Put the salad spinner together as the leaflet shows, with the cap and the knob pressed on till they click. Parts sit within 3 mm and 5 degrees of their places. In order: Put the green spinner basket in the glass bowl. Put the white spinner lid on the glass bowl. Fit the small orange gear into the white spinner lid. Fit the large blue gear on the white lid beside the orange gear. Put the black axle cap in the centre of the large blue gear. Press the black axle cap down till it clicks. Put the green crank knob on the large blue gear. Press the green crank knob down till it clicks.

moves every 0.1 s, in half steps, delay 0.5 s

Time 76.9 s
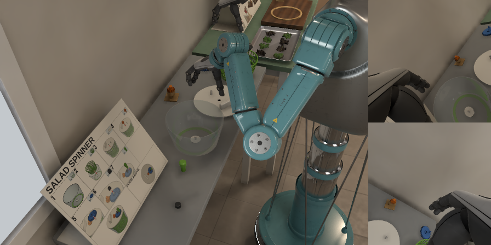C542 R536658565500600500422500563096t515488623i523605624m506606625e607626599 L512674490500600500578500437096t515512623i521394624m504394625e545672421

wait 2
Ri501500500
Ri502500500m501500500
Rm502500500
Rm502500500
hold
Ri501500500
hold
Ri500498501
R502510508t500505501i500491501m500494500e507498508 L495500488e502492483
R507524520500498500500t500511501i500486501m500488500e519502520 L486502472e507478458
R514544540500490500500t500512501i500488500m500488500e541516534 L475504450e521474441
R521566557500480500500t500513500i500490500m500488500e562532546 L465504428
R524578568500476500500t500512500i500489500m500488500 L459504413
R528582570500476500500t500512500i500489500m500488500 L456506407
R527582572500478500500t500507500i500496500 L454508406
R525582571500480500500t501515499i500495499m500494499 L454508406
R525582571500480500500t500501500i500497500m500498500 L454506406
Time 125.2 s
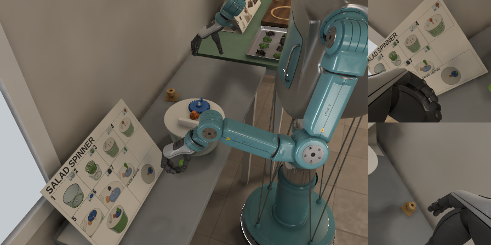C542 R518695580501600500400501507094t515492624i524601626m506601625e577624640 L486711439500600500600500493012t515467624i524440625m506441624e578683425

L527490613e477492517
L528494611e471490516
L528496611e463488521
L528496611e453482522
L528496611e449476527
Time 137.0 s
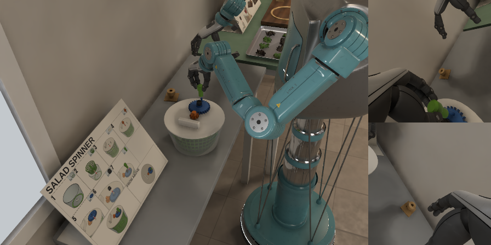C542 R518695580501600500400501507094t515492624i524601626m506601625e577624640 L508695521501600501566500424018t515470624i523437625m507437625e551672440

L497522496
L497528496
L498528499
L502526501
L502524501
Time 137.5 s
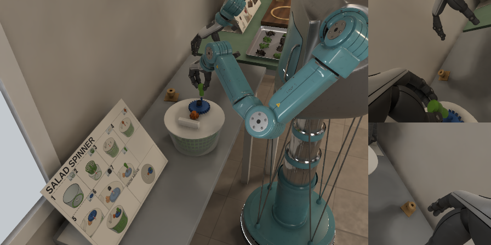C542 R518695580501600500400501507094t515492624i524601626m506601625e577624640 L508696523501600502566501424018t515470624i523437625m507437625e551672441

L500514500
hold
hold
Lt500491498i500504499m499505499
Lt500501500i500501500m500501500
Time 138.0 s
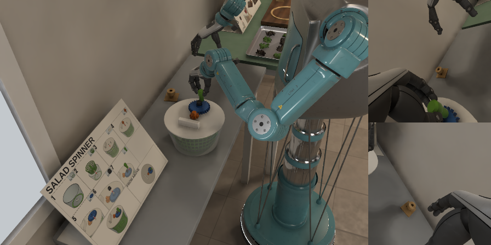C542 R518695580501600500400501507094t515492624i524601626m506601625e577624640 L508703522501600502566501425018t515470624i523437625m507437625e553674440

Li500499500m500499500
Lt500501500i500498500m500498500
Lt500501500i500497500m500497500
Lt500502500i500497500m500497500
Lt500505500i500496500m500495500
Lt500504500
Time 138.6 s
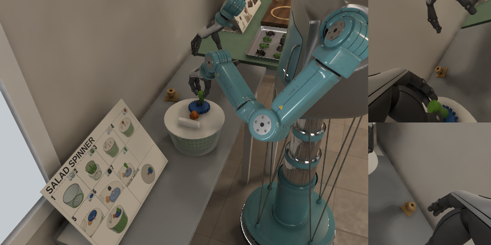C542 R518695580501600500400501507094t515492624i524601626m506601625e577624640 L508704522501600502566501424021t515472624i524436625m506437626e554675440

hold
hold
L500486500499500502500
L500462500497500501500
L496454507497500501500
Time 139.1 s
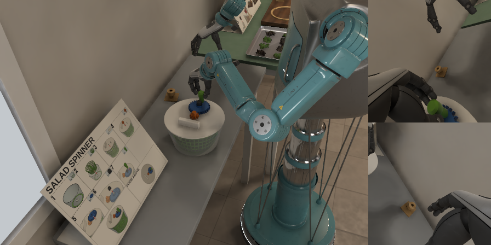C542 R518695580501600500400501507094t515492624i524601626m506601625e577624640 L508704522501600502566501424029t515475624i524431625m506432626e554675440

L490470515
L484490521
L480502523
L485510519
L492514510
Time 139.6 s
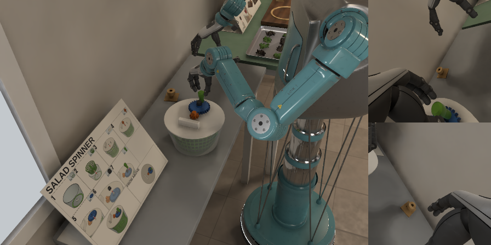C542 R518695580501600500400501507094t515492624i524601626m506601625e577624640 L508699522500600500566500424032t515477624i524430625m506430626e553674440

L496516503
L500518500
L501520498
L502528496
L502532496
